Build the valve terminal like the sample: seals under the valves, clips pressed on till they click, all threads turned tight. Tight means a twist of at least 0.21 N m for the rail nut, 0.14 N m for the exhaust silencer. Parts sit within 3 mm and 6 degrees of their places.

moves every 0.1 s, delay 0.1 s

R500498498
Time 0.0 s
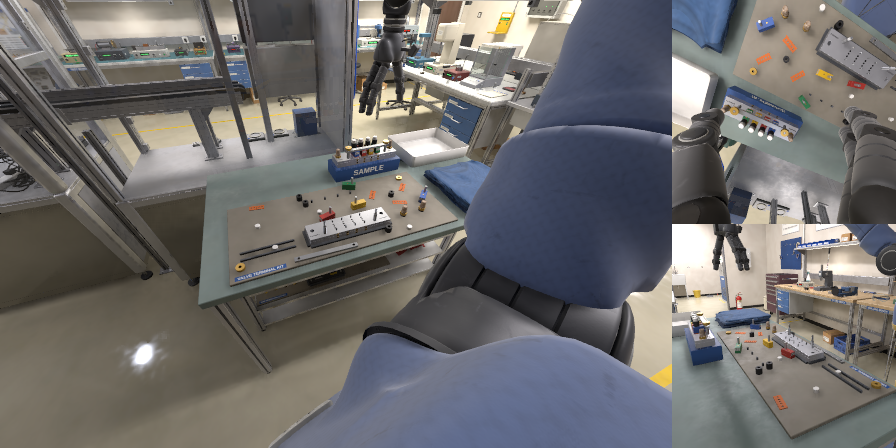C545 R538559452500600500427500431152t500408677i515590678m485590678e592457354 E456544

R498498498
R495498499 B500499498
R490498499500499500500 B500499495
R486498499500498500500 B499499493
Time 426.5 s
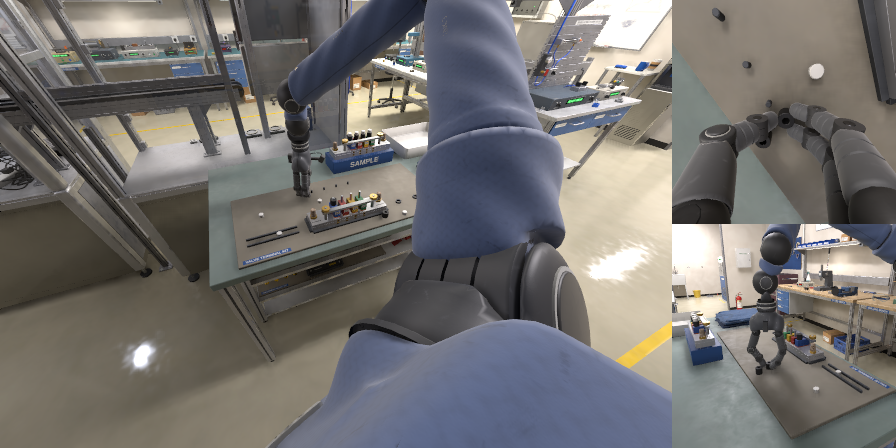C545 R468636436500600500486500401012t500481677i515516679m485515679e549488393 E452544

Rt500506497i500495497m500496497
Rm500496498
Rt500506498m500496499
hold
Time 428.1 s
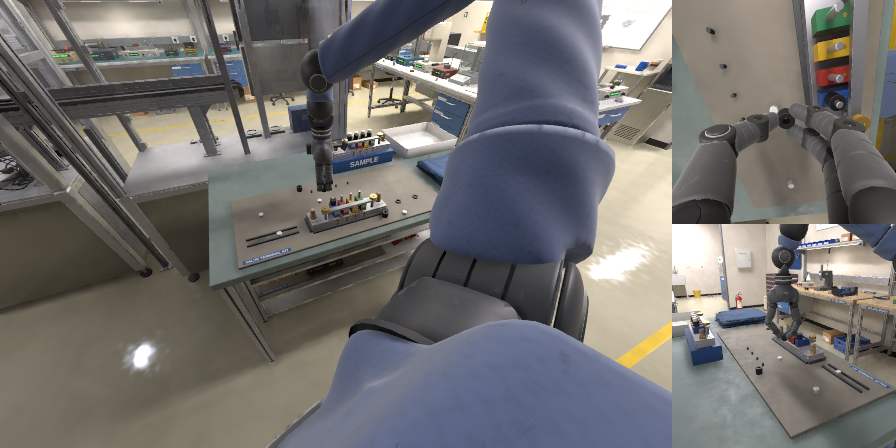C545 R489617419499600501516501401010t500483676i515516678m485514677e575477381 E452544

R533480472499486499500e548515487
R531485475500488499500e539510486
R520495483500492498500
R509505491499496498500
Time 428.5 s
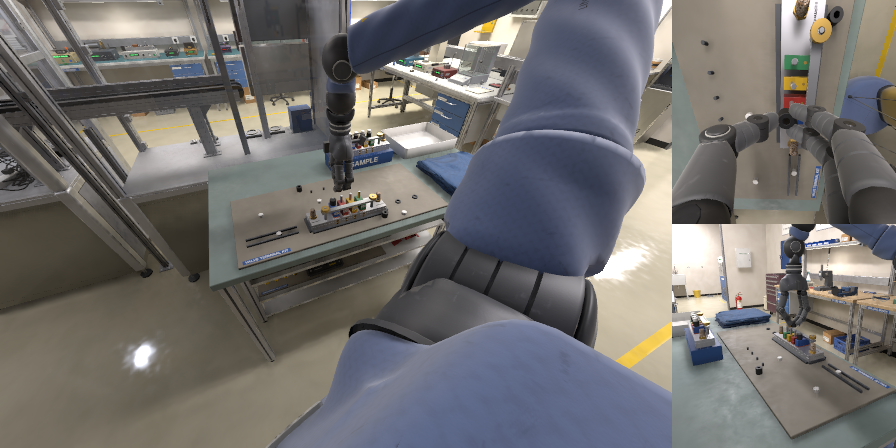C545 R502611408499600501535501406010t500483676i515516678m485514677e596481373 E452544

R502507497t500506498i500494498m500496499
R501503499t500505498i500495498m500497499
hold
hold
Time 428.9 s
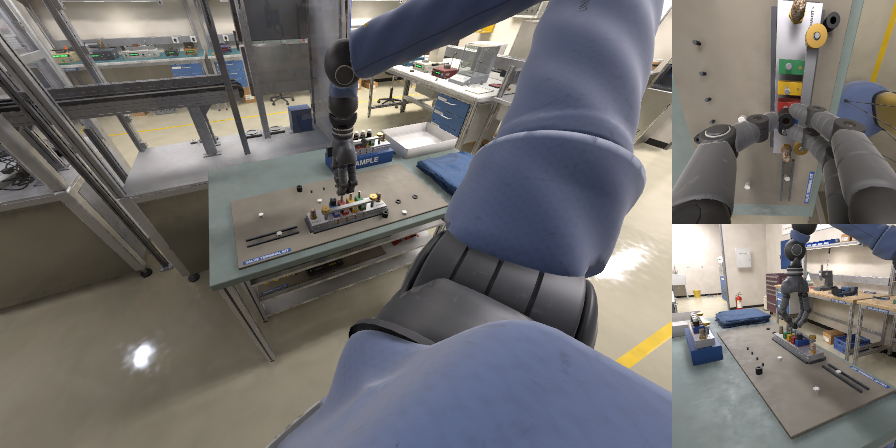C545 R504613407500600500537500407010t500483676i515516678m485514678e597482373 E452544

hold
hold
hold
hold
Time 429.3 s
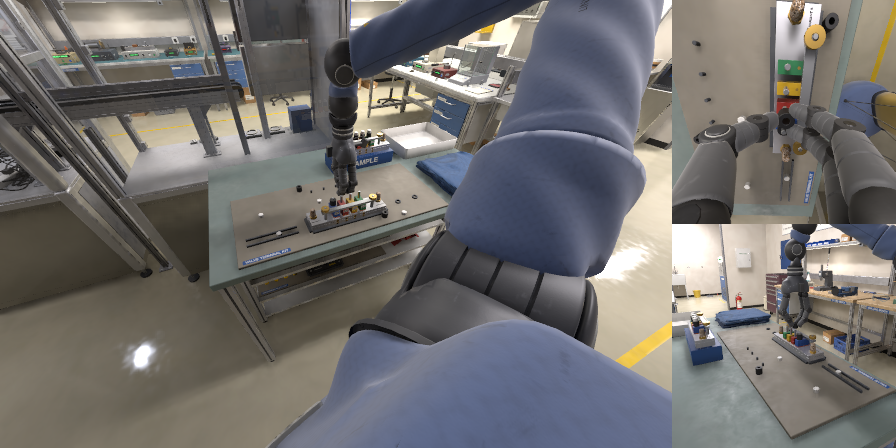C545 R504613407500600500537500407010t500482676i515516678m485514678e597481373 E452544

hold
R499501499
R499504499
R499505499
R500505499
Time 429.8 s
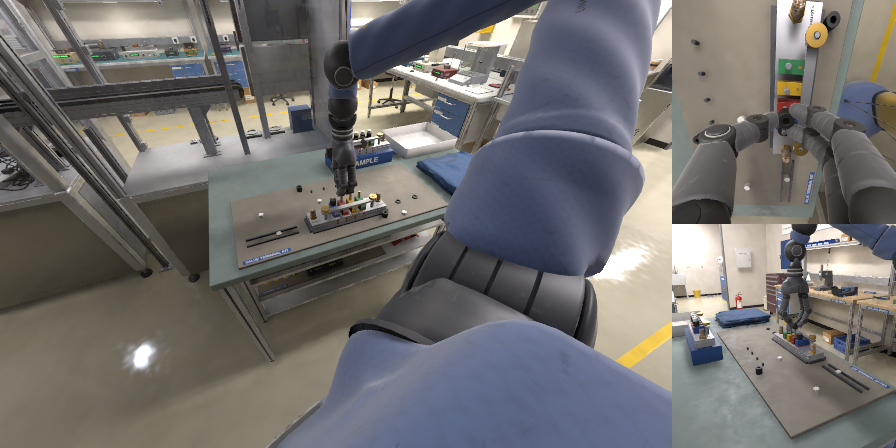C545 R503614407500600500537500407010t500482676i515516678m485514678e596482374 E452544

hold
hold
hold
R500502499
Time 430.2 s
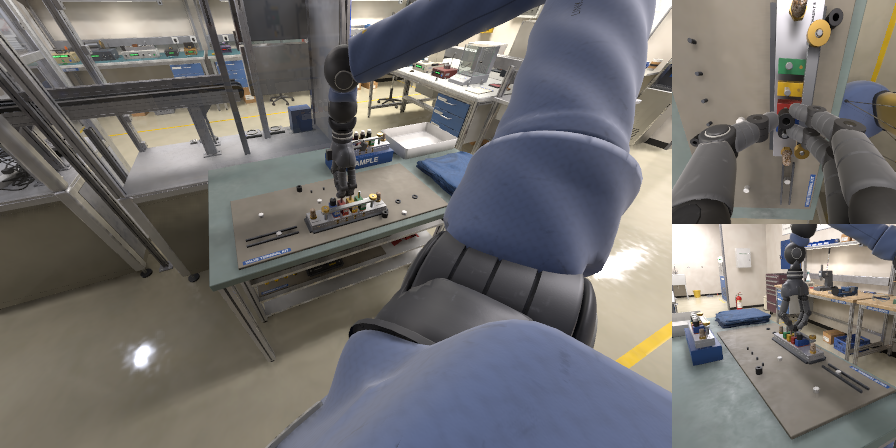C545 R503616407500600500537500407010t500482676i515516678m485514678e596483374 E452544

R500507499
R500511499
R500511498
R500509498
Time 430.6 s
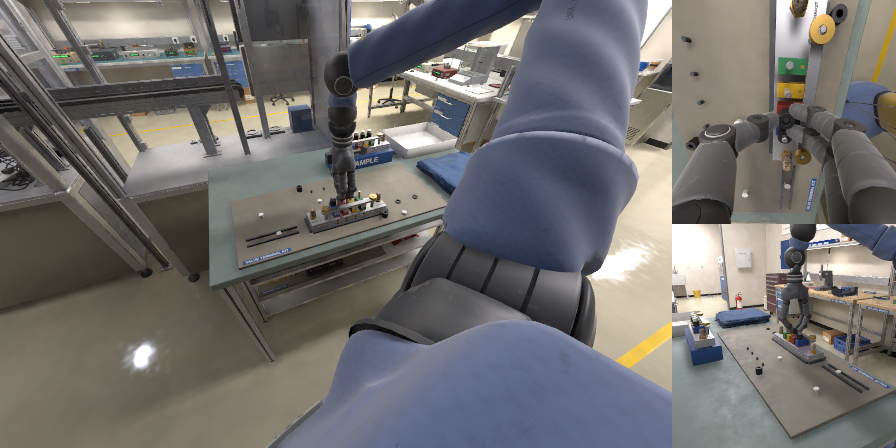C545 R503620408500600500537500407010t500483676i515516678m485514678e596484376 E452544

R500506499
R500502499
hold
hold
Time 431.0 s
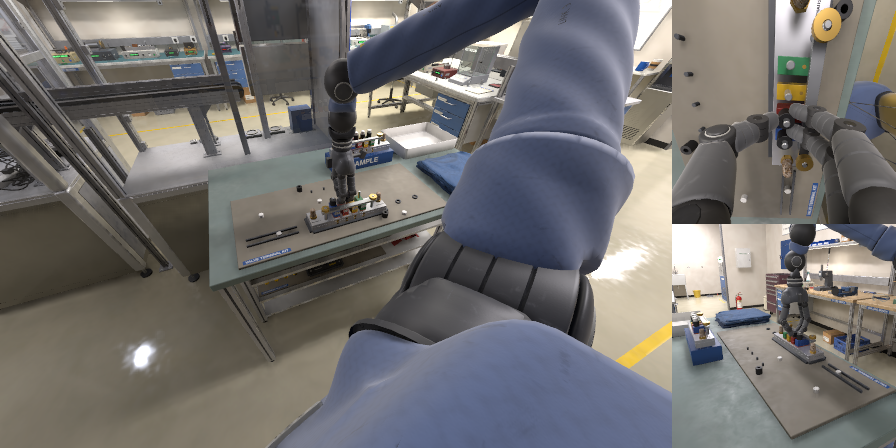C545 R503622407500600500537500407010t500483676i515516678m485514678e595486377 E452544

Rt500503499i500497499m500498499
Rt500501500i500499500m500499500
Rt500498500i500502500m500502500
Rt500497500i500503500m500503500
Rt500497500i500503500m500504500
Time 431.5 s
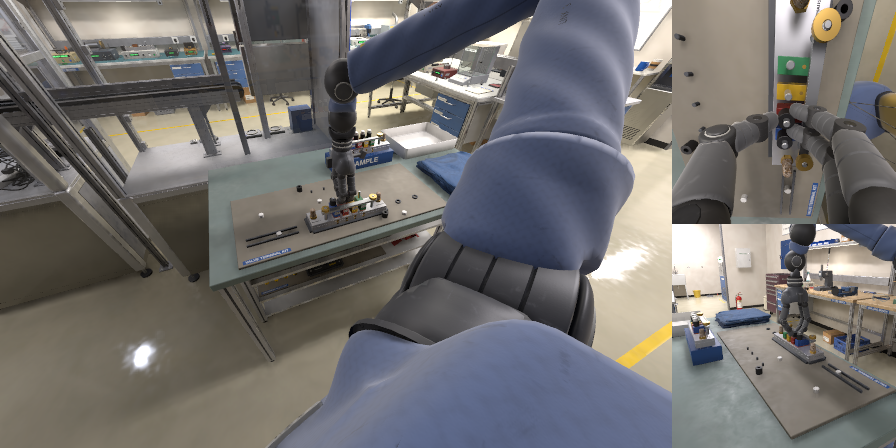C545 R503622407500600500537500407012t500481676i515517678m485515678e595486377 E452544

hold
Ri500502500m500503500
Rt500499500i500502500m500503500
hold
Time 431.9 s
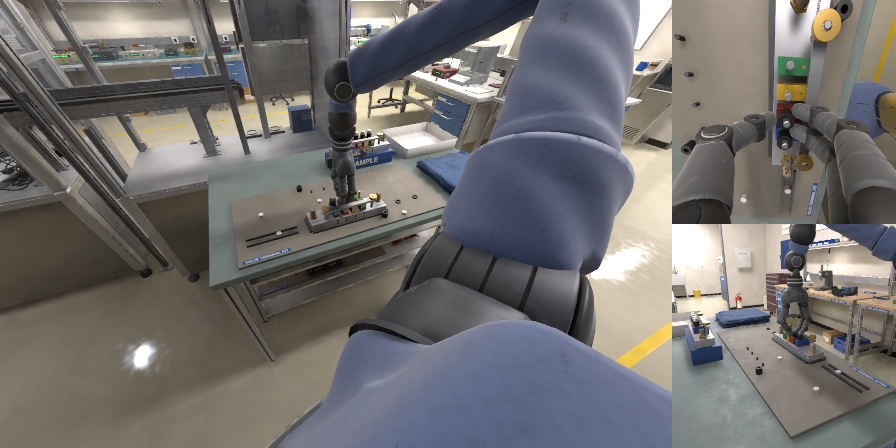C545 R503622407500600500537500407018t500479676i515520678m485519678e595486377 E452544

Rt500499500
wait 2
R500492499t500494500i500505500m500505500
R498484500
R489476507
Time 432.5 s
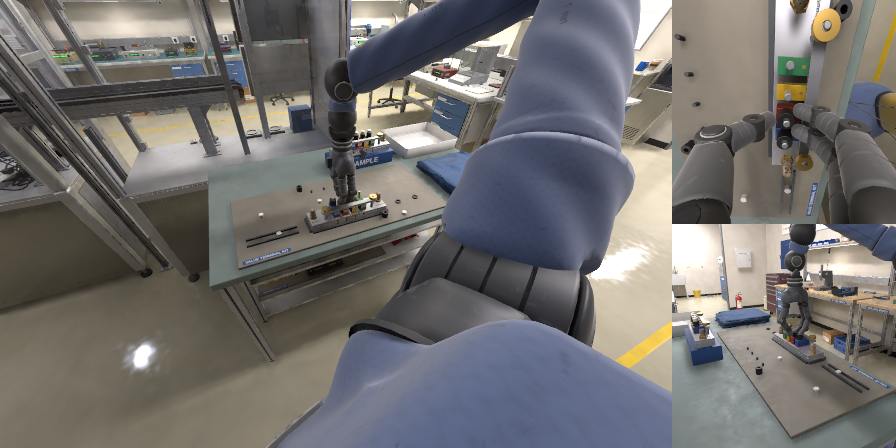C545 R503621407500600500537500407023t500477676i515522678m485522678e595486377 E452544

R479474516i500502500m500502500e479482500
R469487524e462481507
R464503529e454490515
R462513531e452501521
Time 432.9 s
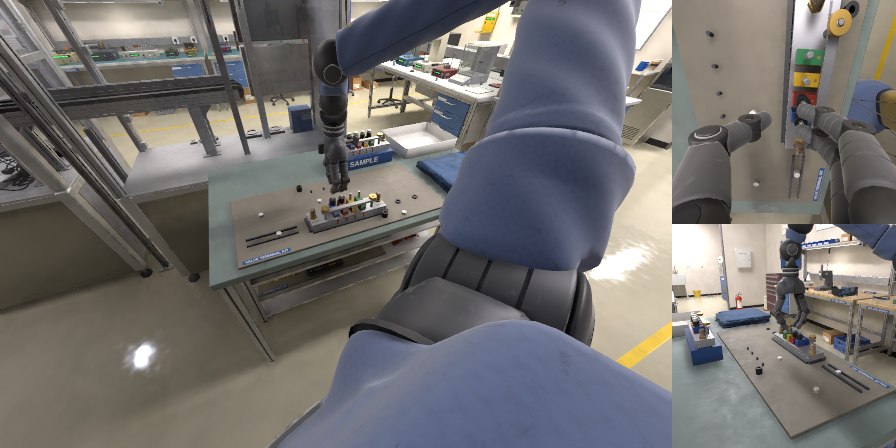C545 R495613414500600500537500407032t500472676i515526678m485526678e586478377 E452544

R461515533501500501500e454506522
R460515533
R459514534
R459514533
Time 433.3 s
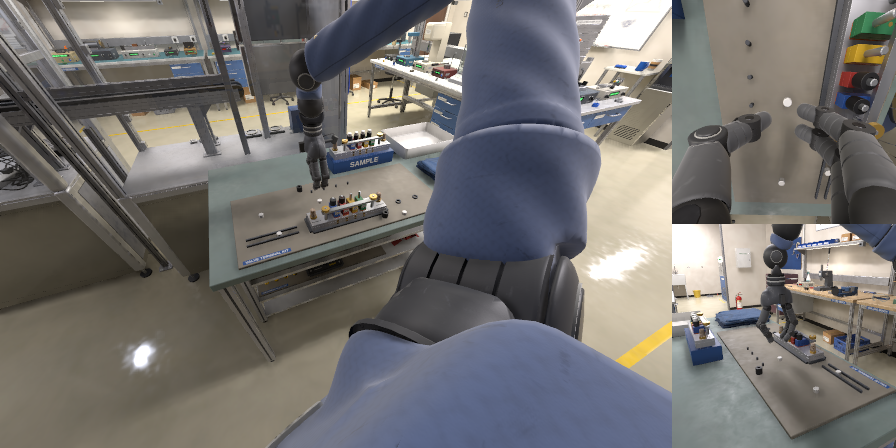C545 R479620428501600499537499407032t500472676i515526678m485526678e564478385 E452544

R461514531
R469511525
R480507517
R490502509
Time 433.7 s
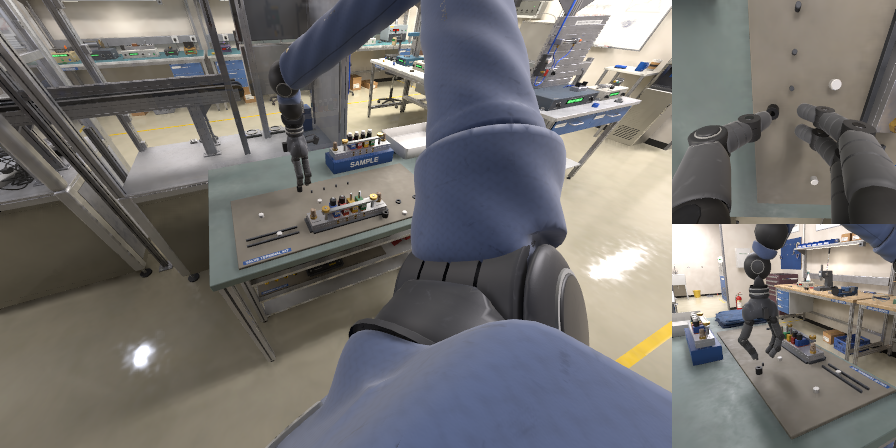C545 R463626441501600499537499407032t500472676i515526678m485526678e544482391 E452544

hold
hold
hold
hold
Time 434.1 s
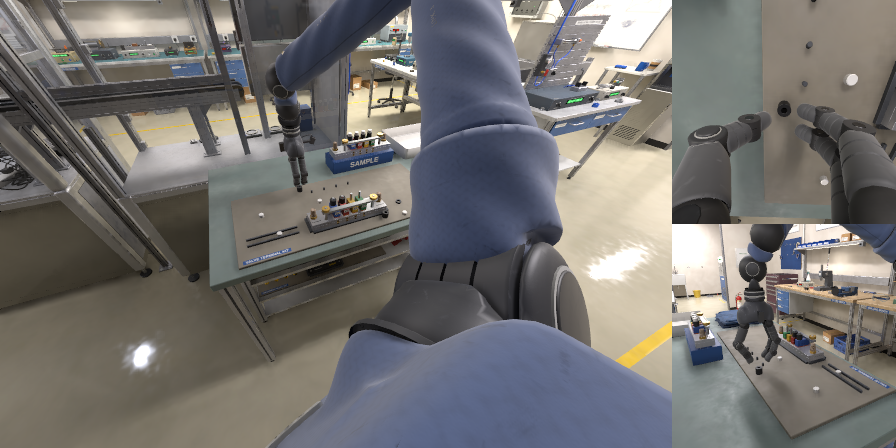C545 R460627443500600500537500407032t500472676i515526678m485526678e541483392 E452544

hold
hold
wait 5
R501504500
R501510500
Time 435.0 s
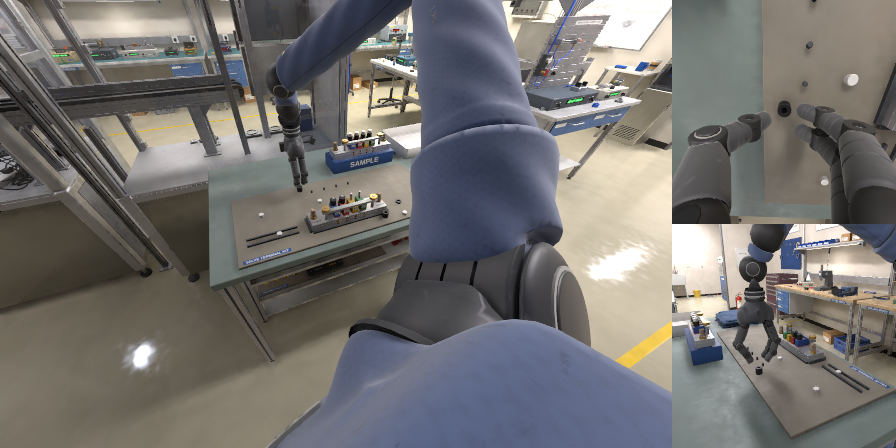C545 R460627444500600500537500407032t500472676i515526678m485526678e541483392 E452544

R501516500500499500500
R500518500
R500515499
R500508499
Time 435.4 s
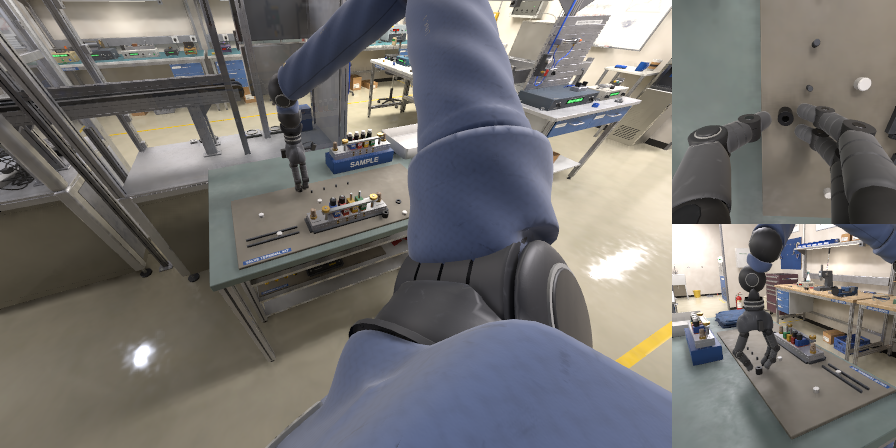C545 R460635444500600500538500407032t500472676i515526678m485526678e540486393 E452544

R500503498
hold
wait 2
Rt500504500i500495500m500495500
hold
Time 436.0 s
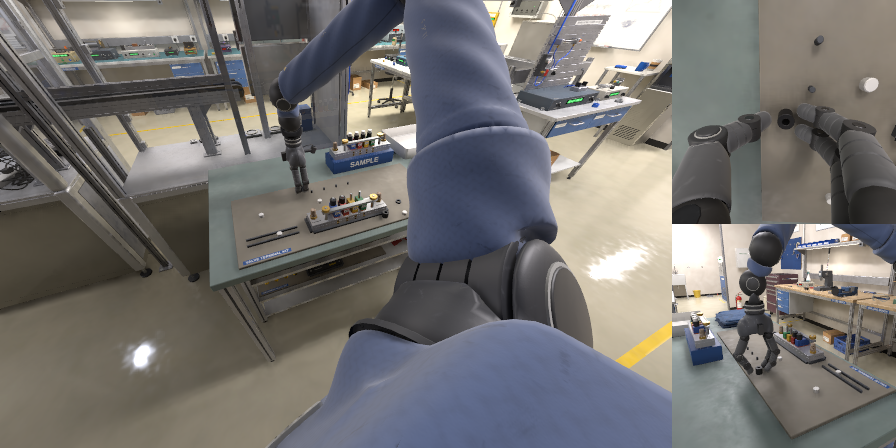C545 R460636444500600500538500407032t500472676i515526678m485526678e539488394 E452544

Ri500495500m500495500
Rt500504500i500495500m500495500
Ri500495500m500495500
Rt500504500i500495500m500495500
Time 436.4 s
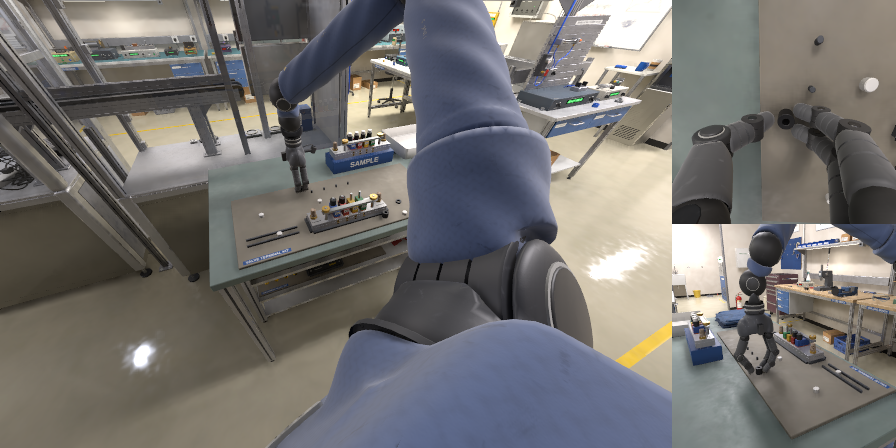C545 R460636444500600500538500407022t500476676i515521678m485521678e539488394 E452544

Rt500504501i500495500m500495500
Rt500504501i500495500m500495500
Rt500504500m500499500
Rt500502499i500498499m500498499
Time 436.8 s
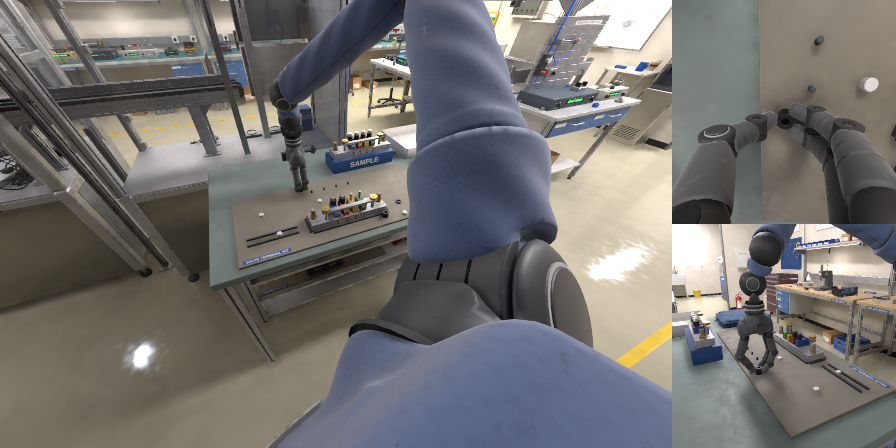C545 R460636444500600500538500407013t500481677i515515678m485516678e539488394 E452544

Rt500505497i500496498m500495498
Rt500508496i500494497m500493497
Rt500506497i500496498m500495498
Rt500506498i500495498m500494498
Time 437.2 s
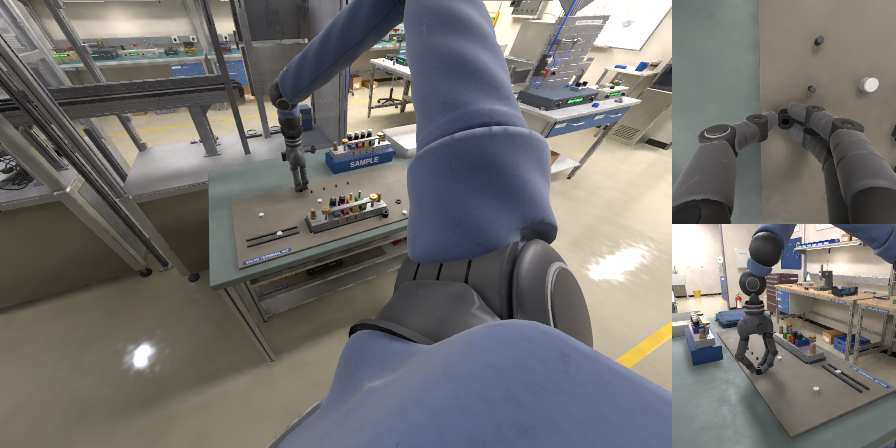C545 R460636444500600500538500407010t500482676i515514678m485515678e539488394 E452544

hold
hold
R501492499
R503485497
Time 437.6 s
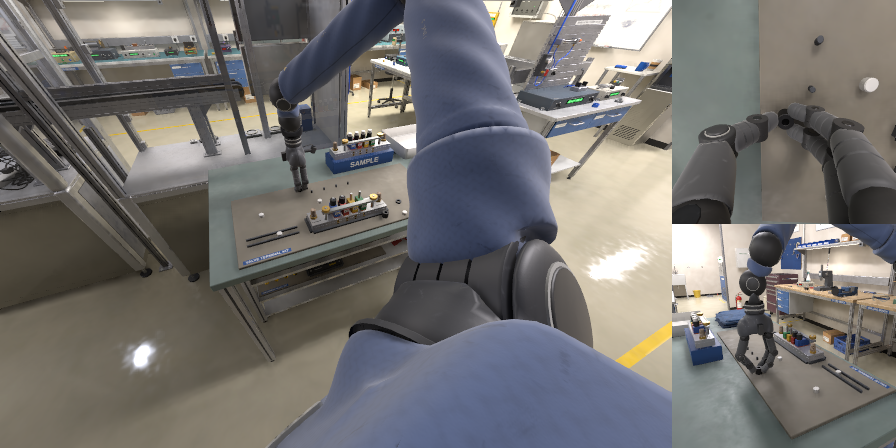C545 R460636444500600500538500407010t500482676i515514678m485515678e539488394 E452544

R513480490
R525479482
R535479475t500507498
R541480472t500508497i500494498m500493498
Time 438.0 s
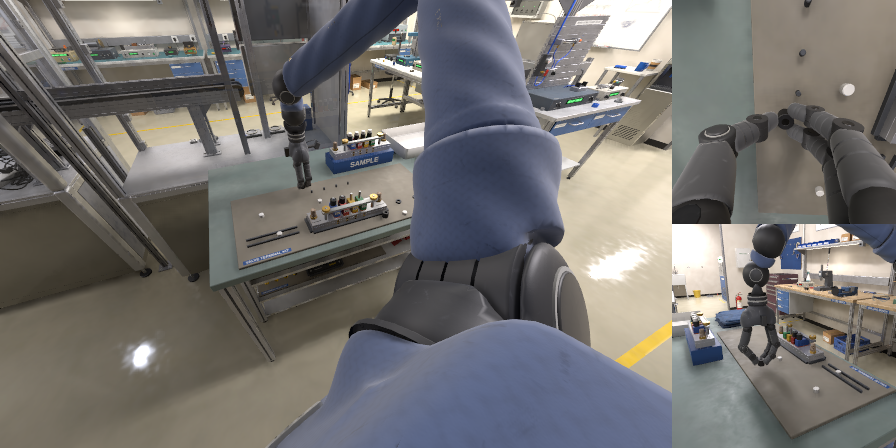C545 R466630441500600500538501407010t500482676i515514678m485515678e547484391 E452544

R542480471t500509497e549496487
R542481471i500493498m500492497
R541482472
R540481472
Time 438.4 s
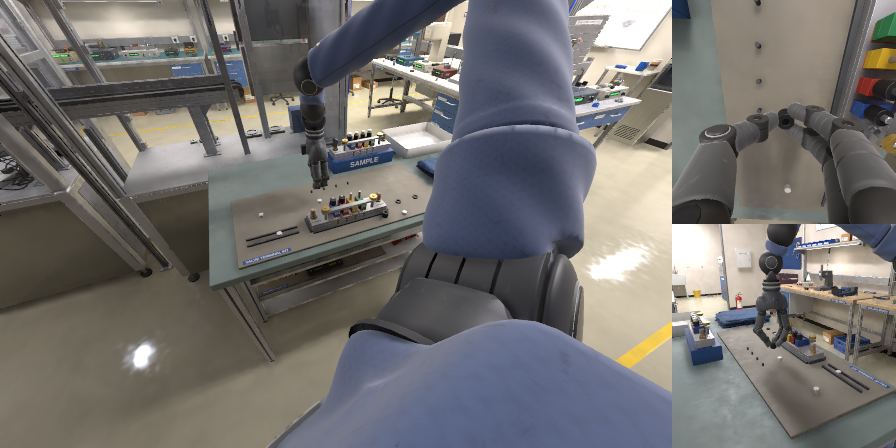C545 R483622429499600501538501407009t500482676i515514678m485515678e569480385 E452544

R538482473
R537483474e544509485
R535484476e542511485
R534485477e533499479
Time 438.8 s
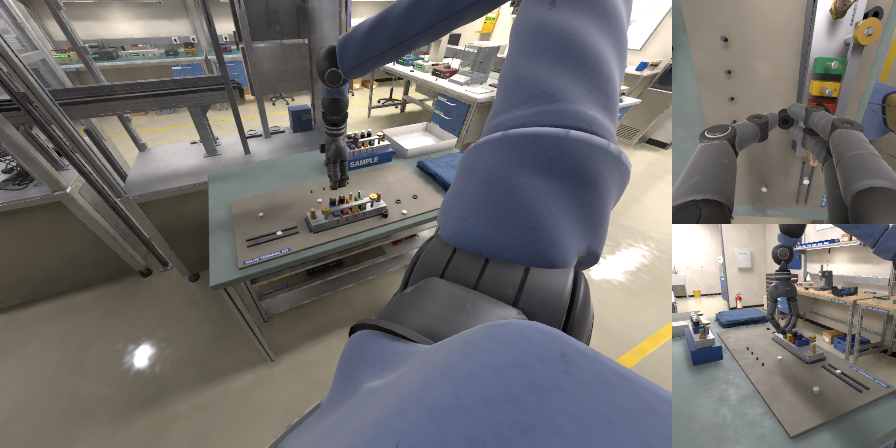C545 R499615418499600501538501407009t500482676i515514678m485515678e590481377 E452544

R528489480e522493481
R518496486e512498490
R508502493
R503503498
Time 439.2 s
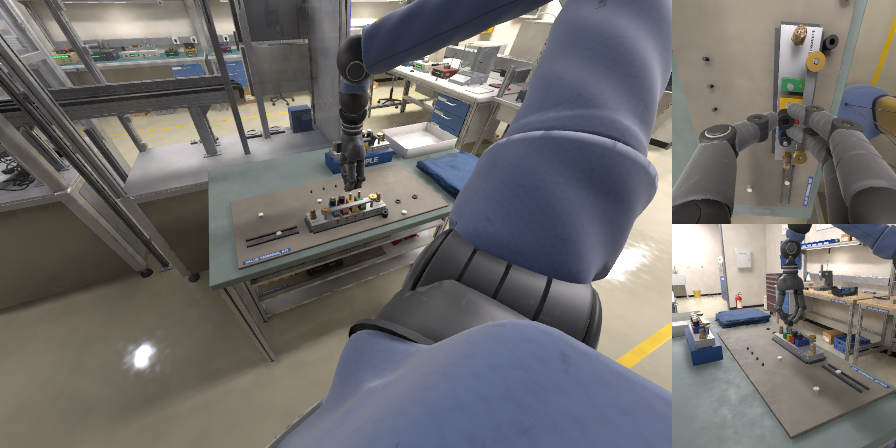C545 R510612411499600501538501407009t500482676i515514678m485515678e602480369 E452544

hold
hold
hold
hold
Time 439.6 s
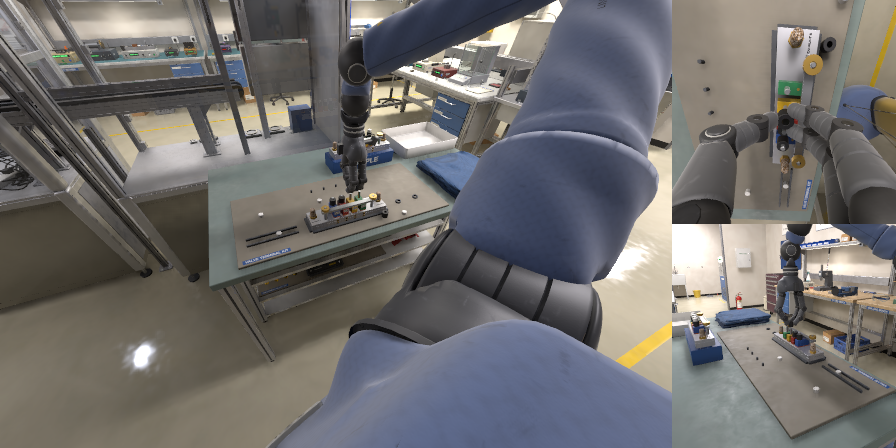C545 R511613410500600500538500407009t500482676i515514678m485515678e602480369 E452544

hold
hold
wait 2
R500501499500501500500
R501504499
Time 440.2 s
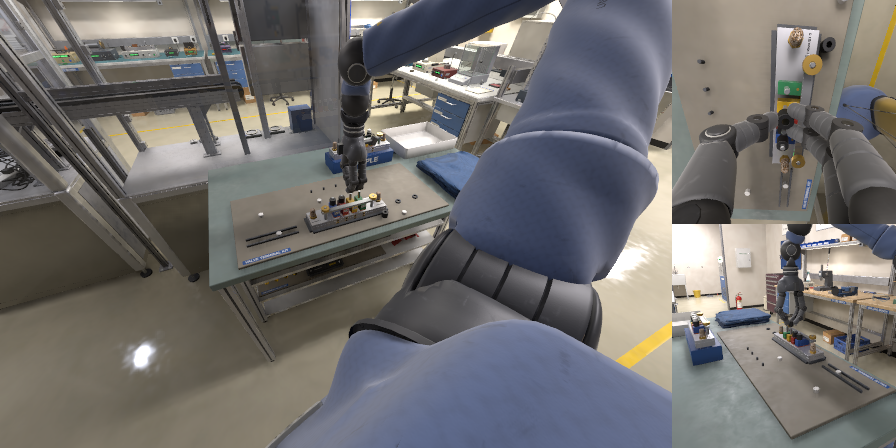C545 R511613410500600500537500407009t500482676i515514678m485515678e602480369 E452544

R501506499
R500505498
R500502498
hold
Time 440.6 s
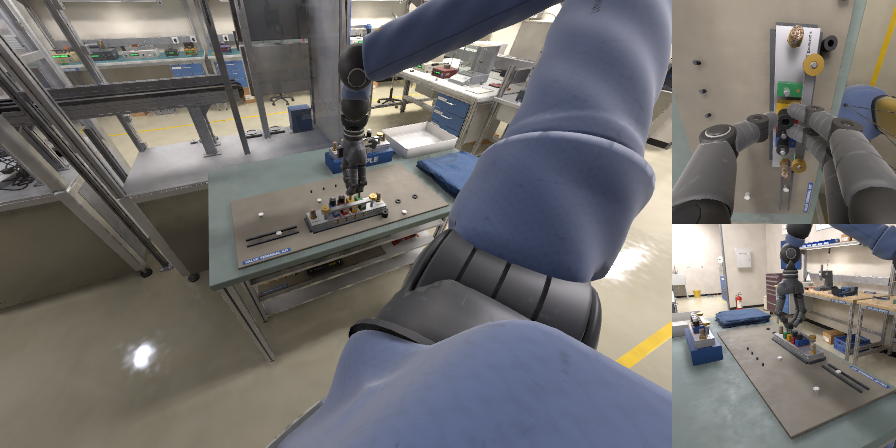C545 R511615410500600500537500407009t500482676i515514678m485514678e602482370 E452544

hold
R500503499
R500507499
R500510499
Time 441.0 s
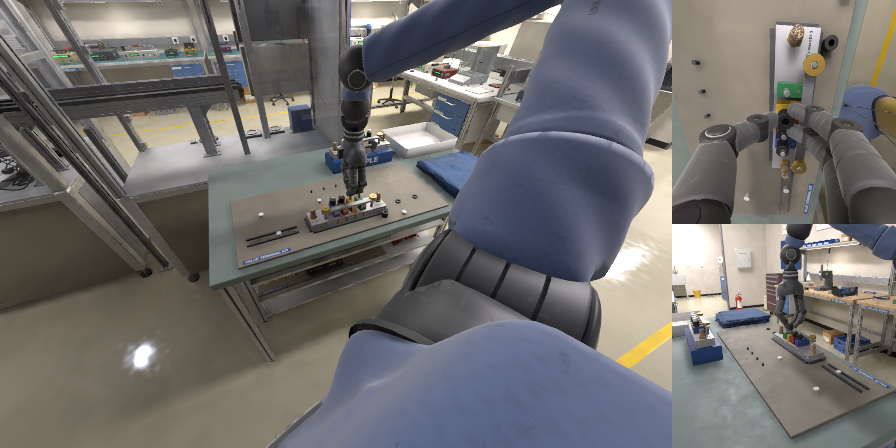C545 R512617411500600500537500407009t500482676i515514678m485514678e602482371 E452544

R500511498
R500509498
R500506499
R500502499
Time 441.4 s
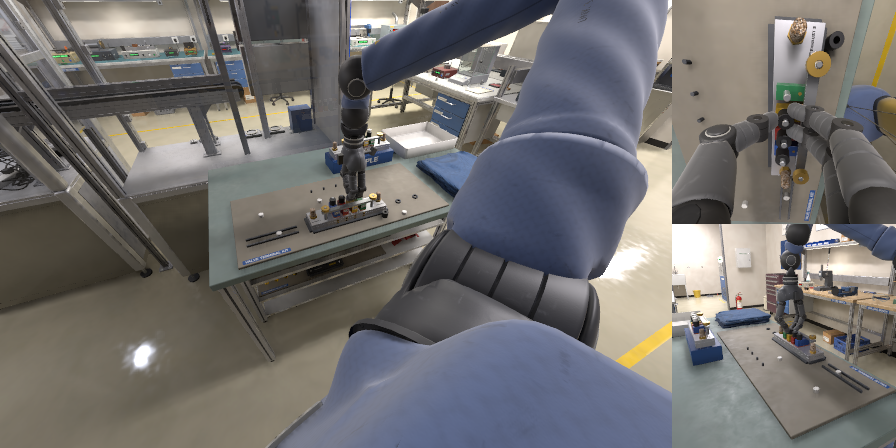C545 R511621410500600500537500407009t500482676i515514678m485514678e601485373 E452544

hold
hold
Rt500504499i500497499m500496499
Rt500501500i500499500m500499500
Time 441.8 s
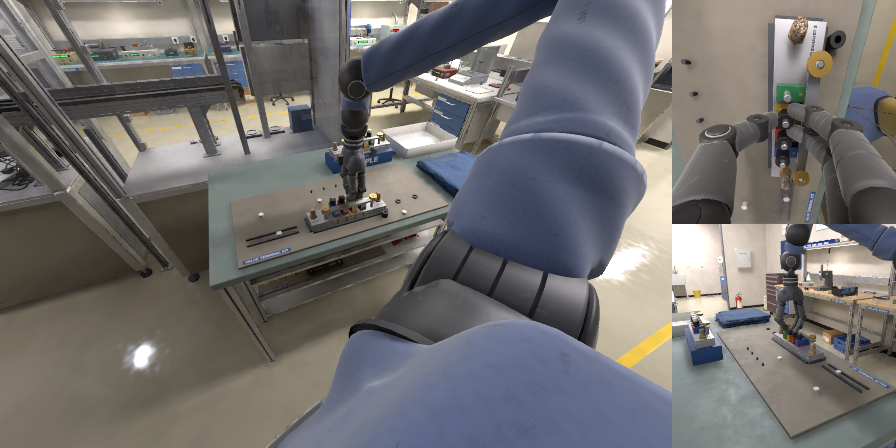C545 R511622411500600500537500407009t500482676i515513678m485514678e601486373 E452544

Rt500499500i500502500m500502500
Rt500497500i500503500m500503500
Rt500496500i500504500m500504500
Ri500504500m500504500
R500499498t500499500i500505500m500504500
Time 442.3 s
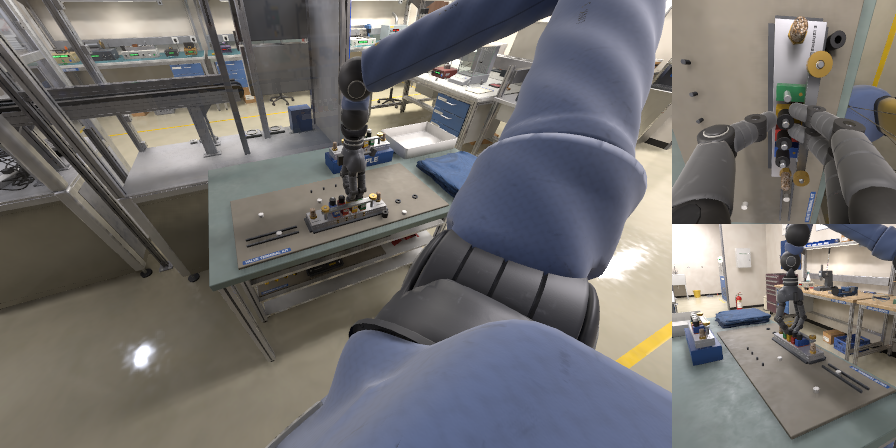C545 R512622411500600500537500407016t500479677i515516678m485517678e601486373 E452544

hold
hold
hold
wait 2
R500493499t500495500i500506500m500506500
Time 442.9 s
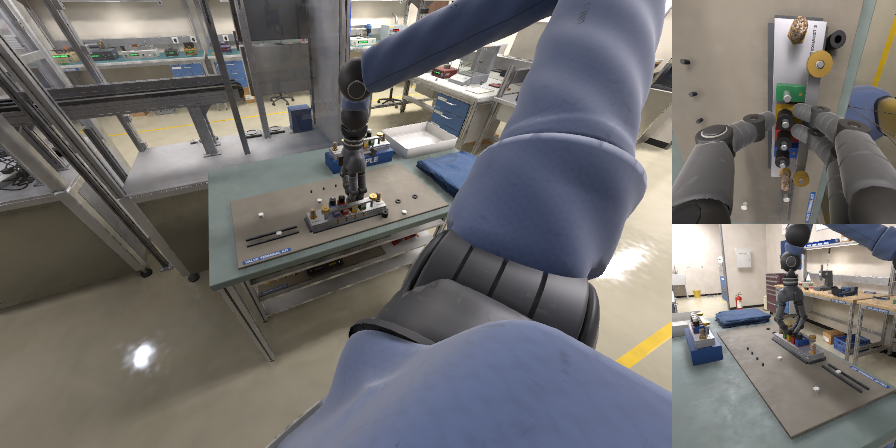C545 R511622410500600500537500407021t500477677i515521678m485521678e601486373 E452544

R501486498500502500500
R508476497500508500500
R516471496500517500500t500498500
R527480494500529500500
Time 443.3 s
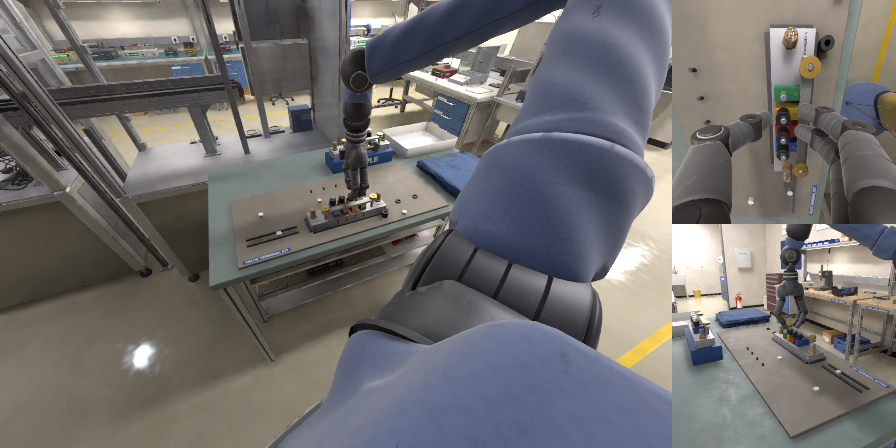C545 R514616410500600500529500404031t500473677i515526678m485526678e604484370 E452544

R536494492500538499500e531508481
R541505491500543499500e531510481
R541507492500545499500e530509480
R539508492500543499500e527507480
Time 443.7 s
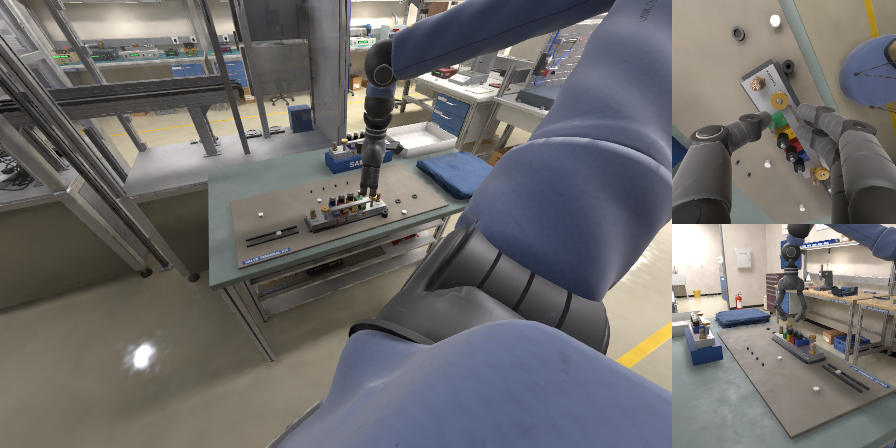C545 R529614408499600500474500404032t500472677i515527678m485527678e616485361 E452544

R537507491500540499500e522503479
R529505493500531499500
R519503495500520499500
R509501497500510499500
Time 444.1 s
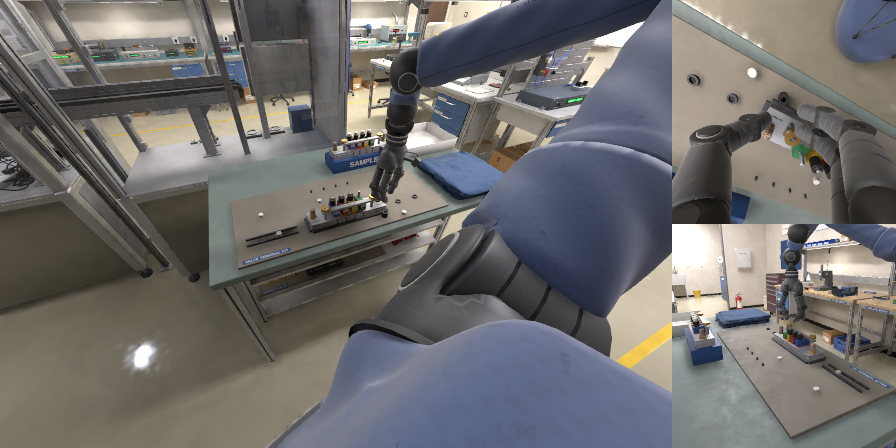C545 R542617405499600500429500429032t500472677i515527678m485527678e626487352 E452544

hold
R500498499
hold
hold
hold
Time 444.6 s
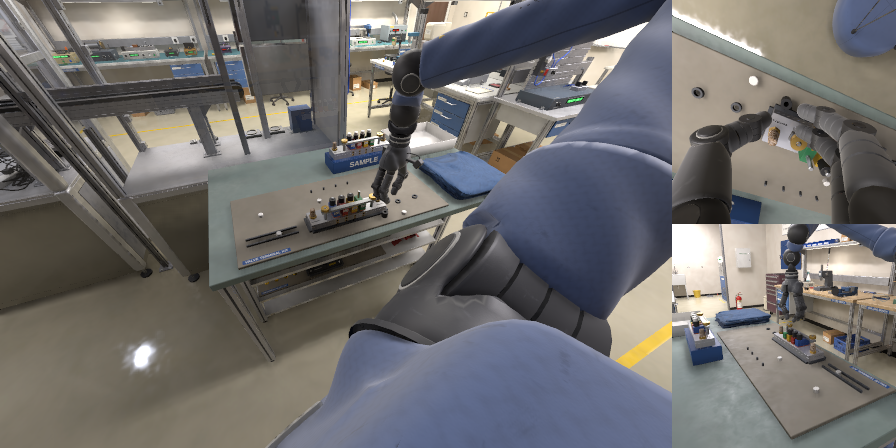C545 R544618405500600500425500433032t500472677i515527678m485527678e627487351 E452544

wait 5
R499499499
hold
hold
R500498498
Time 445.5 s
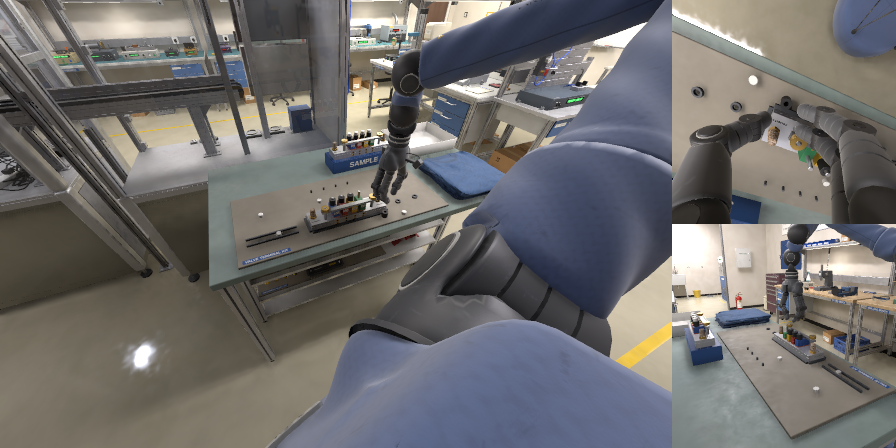C545 R544618405500600500425500433032t500472677i515527678m485527678e627487351 E452544

hold
R500503498
R500510498
R500520498
R500528498
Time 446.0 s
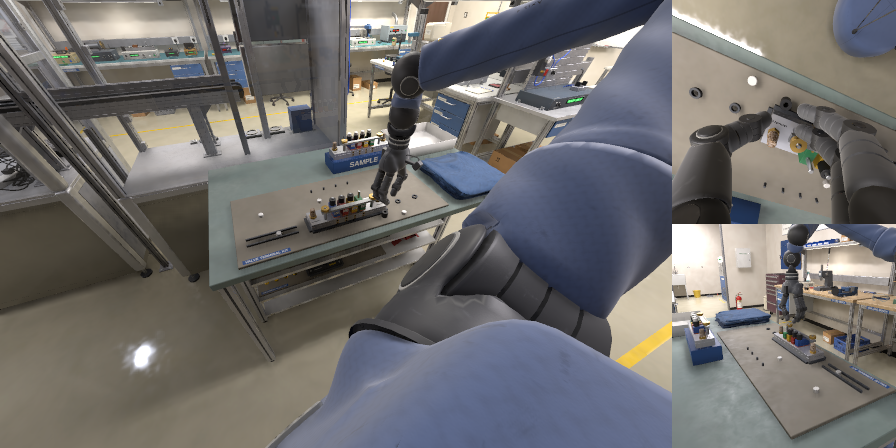C545 R544620405500600500425500433032t500472677i515527678m485527678e627488352 E452544

R501530497
R500526498
R500519497
R500512498
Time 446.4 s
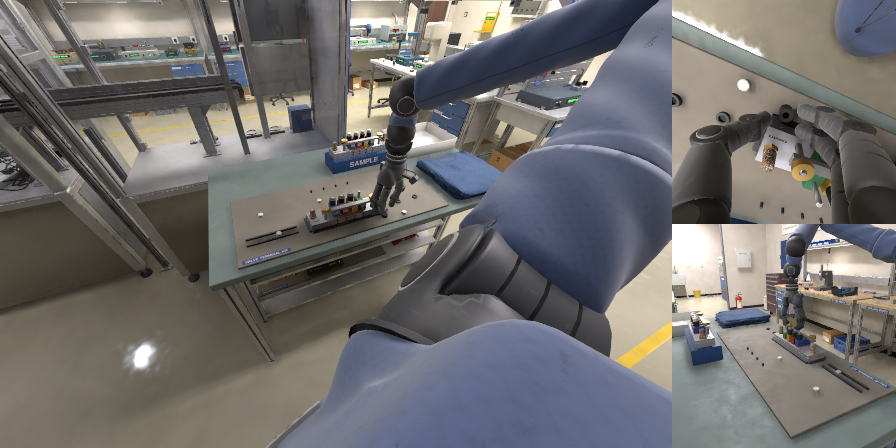C545 R544632404500600500425500433032t500472677i515527678m485527678e627495357 E452544

R500506498
hold
hold
hold
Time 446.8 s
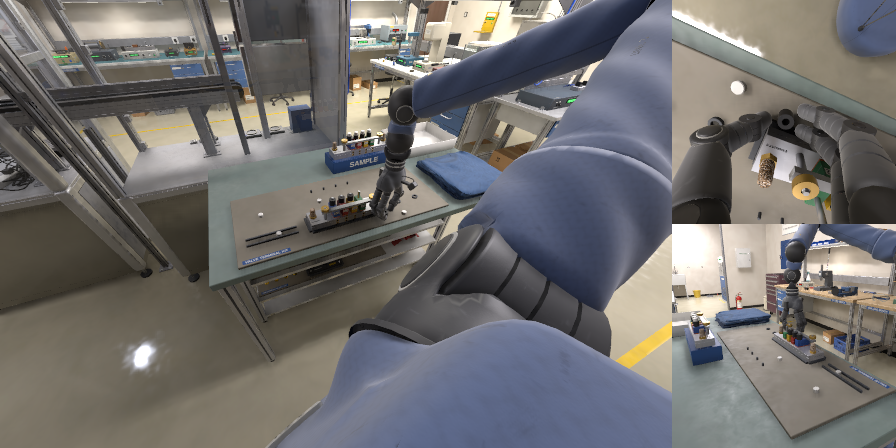C545 R544636404500600500425500433032t500472677i515527678m485527678e627497359 E452544

Rt500506500i500495500m500495500
hold
Rt500506500i500495500m500495500
Rt500506500i500495500m500495500
Rt500506500i500495500m500494500
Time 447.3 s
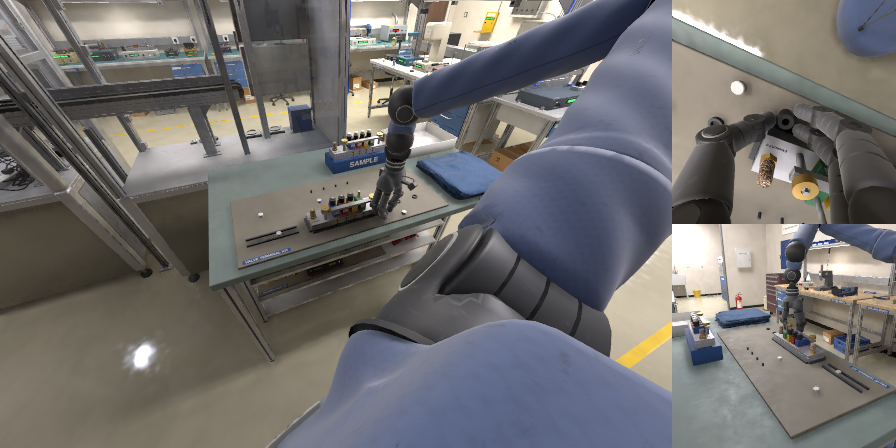C545 R544636404500600500426500433021t500478677i515522678m485523678e627497359 E452544

Rt500506500i500495500m500494500
Rt500501500i500495500m500493499
Rt500499500i500495500m500492499
Rt500503499i500499499m500496498
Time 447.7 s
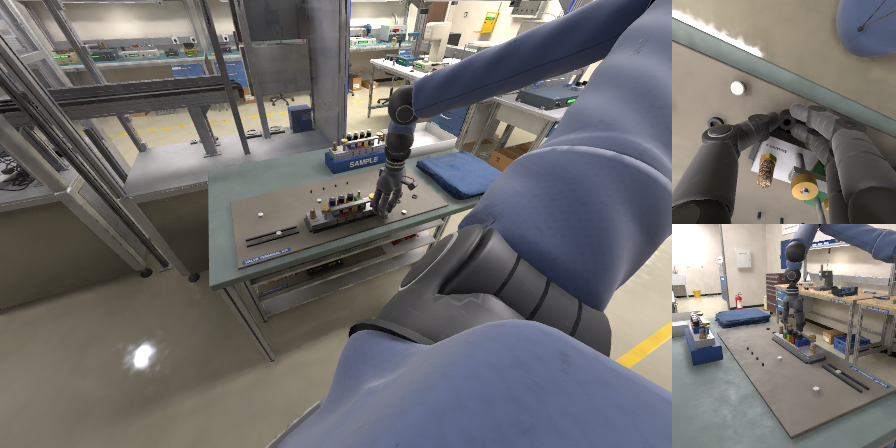C545 R544636404500600500426500433013t500483677i515517678m485520679e627497359 E452544

Rt500508497i500498498m500494497
Rt500512496i500496498m500492497
Rt500511496i500494498m500490497
Ri500493497m500489496
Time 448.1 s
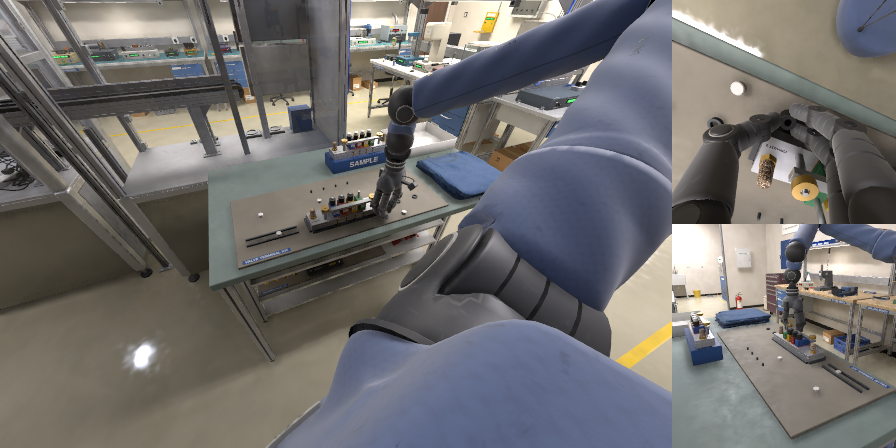C545 R544636404500600500426500433010t500486676i515517678m485520679e627497359 E452544

Rt500508497i500492497
hold
hold
hold
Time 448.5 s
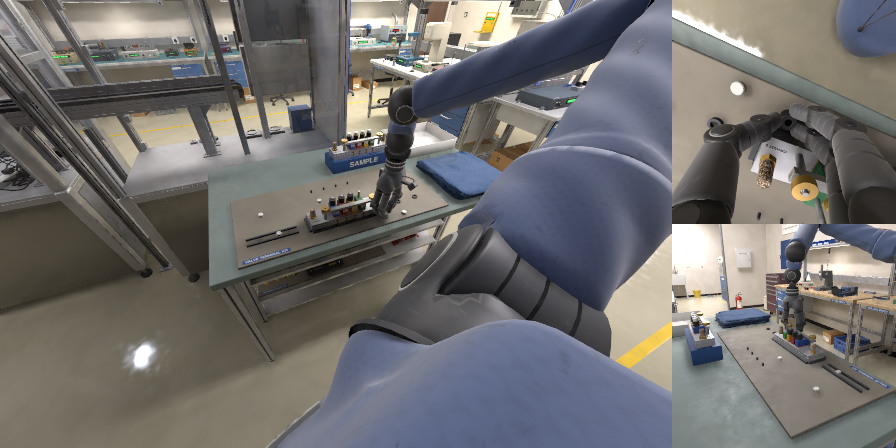C545 R544636404500600500426500433009t500486676i515516678m485520679e627497359 E452544

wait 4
R500492500
R499485500
R498473500501499500500
R496463500500496500500t500505498i500495499m500493498
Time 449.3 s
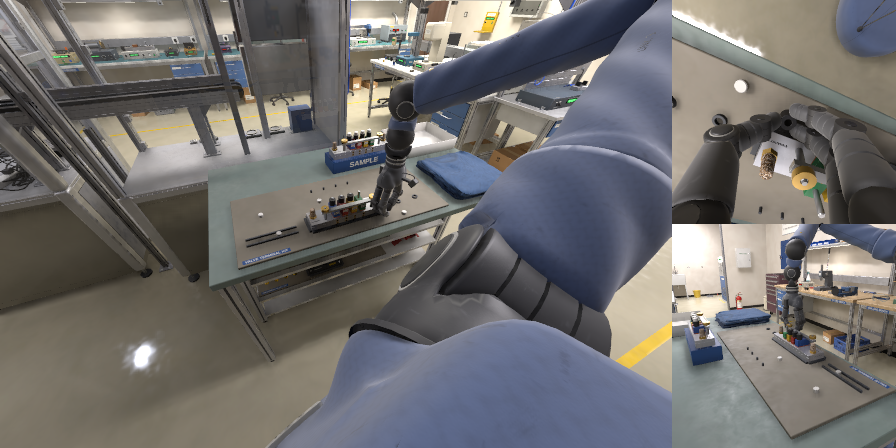C545 R544633404500600500426500433009t500486676i515516677m485519679e627496358 E452544

R492454502500489500500
R486453504500481500500m500492497
R478461507500469500500t500507497i500494498e485483503
R470473510499459500500t500509497m500491497e478488514
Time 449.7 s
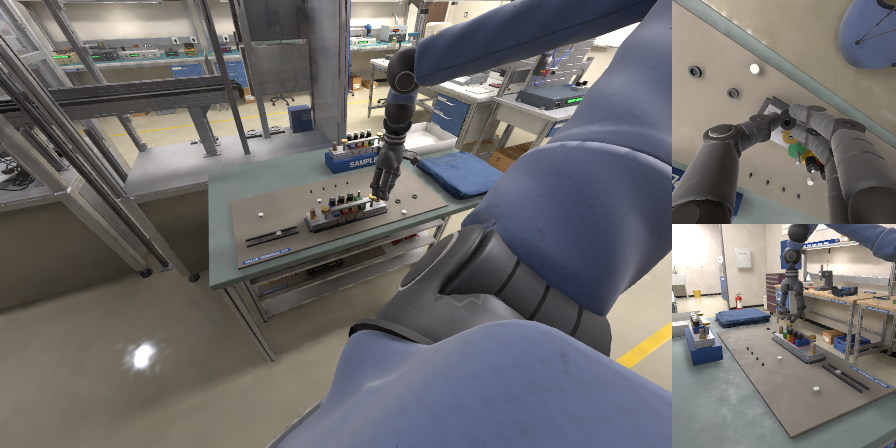C545 R539614406500600501441501419010t500485676i515516678m485519678e626487353 E452544

R466487512499454500500t500509496i500493497e474493521
R466496512499453500500e473496523
R469500511500456501500e474497521
R473501509500462501500i500494498
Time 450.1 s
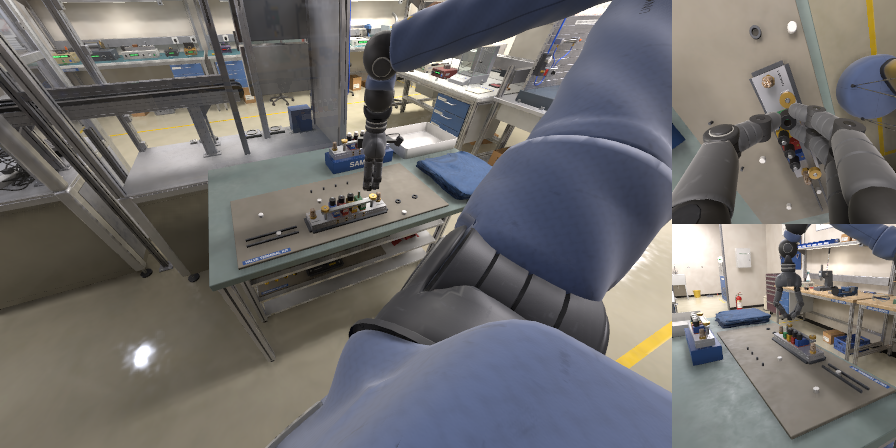C545 R526610411501600499504499400009t500485676i515515678m485519678e615482360 E452544

R482503505501474501500
R491506502501486501500
R497504499
R500501499t500506498i500496499m500493498
